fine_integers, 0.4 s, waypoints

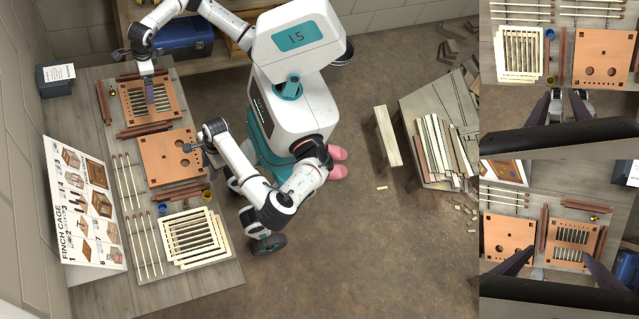R 476 -265 1065, 0 0 -100, 0 -100 0, 128. L 347 110 1036, 0 1 -100, 18 -98 -1, 46. Base. Camera 612 706 2328, -26 -41 -87, -94 32 12
47575,-26538,106494,-31406,-51,-4,12800,34651,10988,103623,-31198,-2880,-89,4580,0,0,0

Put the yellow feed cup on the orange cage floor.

47582,-26546,106488,-31416,-49,-2,12800,35604,14420,96508,-31052,-4508,-56,4580,-2,-1,2
